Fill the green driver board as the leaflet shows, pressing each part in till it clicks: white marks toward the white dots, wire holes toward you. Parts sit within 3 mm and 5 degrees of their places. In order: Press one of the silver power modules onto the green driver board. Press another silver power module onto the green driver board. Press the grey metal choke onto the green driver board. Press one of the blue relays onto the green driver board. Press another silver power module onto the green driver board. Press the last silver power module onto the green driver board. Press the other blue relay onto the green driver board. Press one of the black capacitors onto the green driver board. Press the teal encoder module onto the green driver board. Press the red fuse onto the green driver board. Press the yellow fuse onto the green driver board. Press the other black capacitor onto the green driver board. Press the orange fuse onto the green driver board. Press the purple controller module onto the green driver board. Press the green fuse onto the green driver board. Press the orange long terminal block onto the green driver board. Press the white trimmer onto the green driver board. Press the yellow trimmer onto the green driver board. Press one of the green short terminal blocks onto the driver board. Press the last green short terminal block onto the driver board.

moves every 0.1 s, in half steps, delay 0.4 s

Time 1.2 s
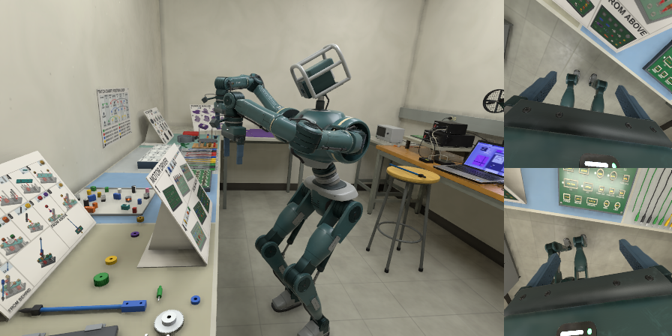C516 R464551588500600500454500589110e501494654 L483565501500600499454501589110e541534461

hold
L506502497500498500500
L517504490502496500500e520490482
L538510478502492500500e544474464
L560516466500488500500e561478452
L579520458500486500500e574500443
L592520451500482500500e587512441
L596520450500480498500e592518445
L600520448500480498500e602518450
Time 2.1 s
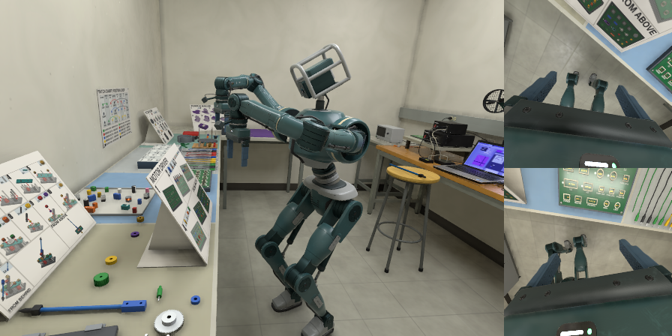C516 R464551588500600500454500589110e501494654 L489567498500600500451500587110e546531457

L600520450500480498500e607518457
L602518450500480500500e614516466
L603516454500480500500
L603516456500480498500
L605514457500480498500
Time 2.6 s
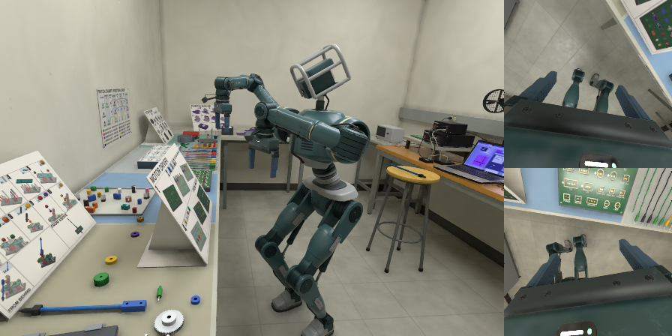C516 R464551588500600500454500589110e501494654 L510572486500600500438500579110e569533442

L607512459500482498500
L609510461500482498500
L610510463500480498500
L610508463500480500500
L612506465500480498500
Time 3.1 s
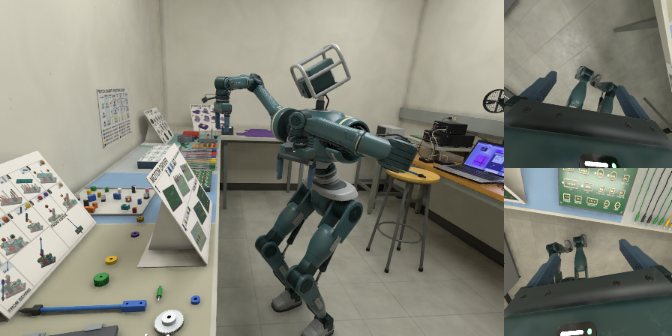C516 R464551588500600500454500589110e501494654 L538576473499600500425499566110e601538436

L612506467500480498500
L612506469500480500500
L603504472498482500500e606502607
Re500500498 L589500477498486498500e582480601
L568500483500490498500e556476582
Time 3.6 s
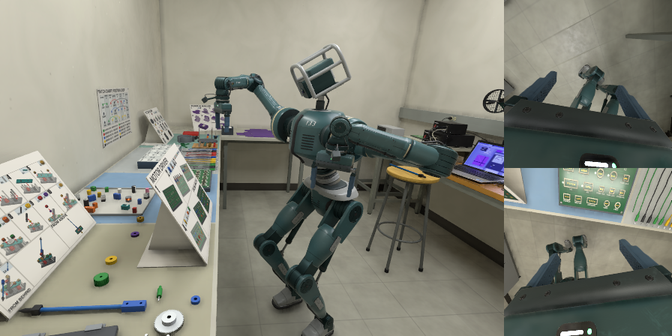C516 R464551588500600500454500589110e501494654 L571579463500600501413499550110e638544447

L543500488500492498500e533480554
L521500492e515486526
L508500497
hold
L500500500
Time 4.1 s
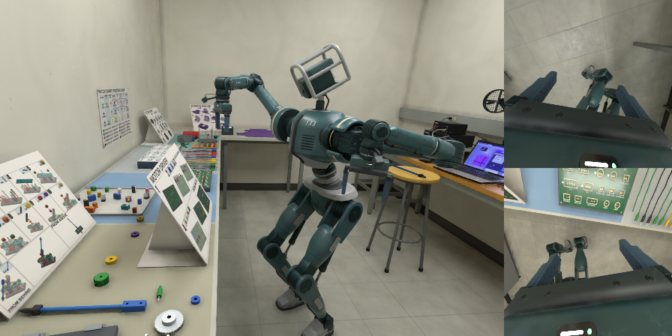C516 R464551588500600500454500589110e501494654 L594580457499600501407499538110e664544473

hold
R500494500e500494500 L500494500e500496500
R500480500e500480500 L500480500e500482500
R500464500e500466500 L500464500e500466500
R500456500e500458500 L500456500e500460500
R500456500e500456500 L500456500e500458500
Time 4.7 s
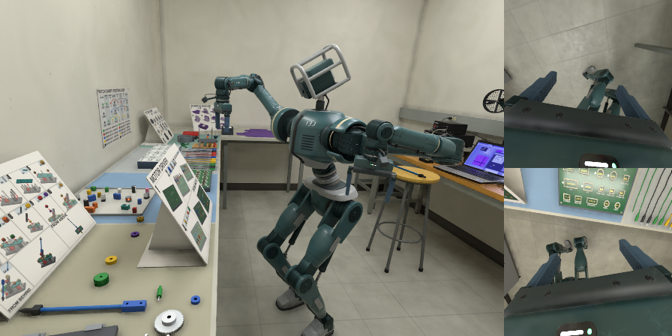C516 R464551588500600500454500589110e501494654 L596579456500600500407500537110e666542476

R500464500e498458500 L498464500e502458502
R500480500e498474500 L498480500e502472502
L500494500
hold
hold
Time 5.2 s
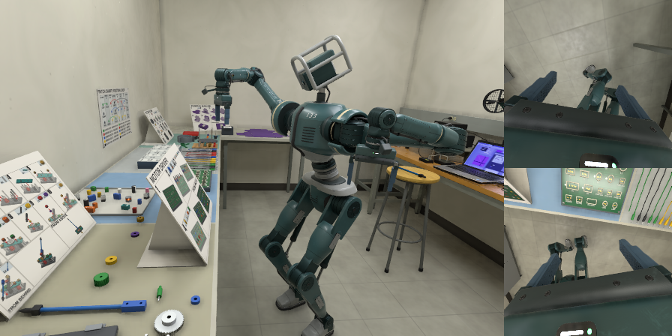C516 R464541587499600500454500589110e501485654 L596569456500600500407500536110e666534476

hold
hold
B504501501
B513502504
B526504507
B538506510
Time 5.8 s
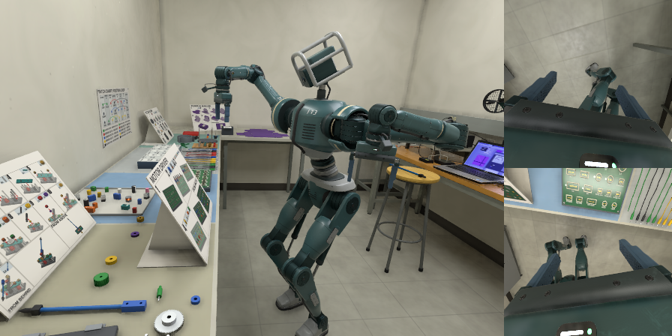C516 R464540588500600500454500589110e501482654 L596568456500600500407500537110e666530476

B548509513
B556510516
B561511517
B564512518
B564512518
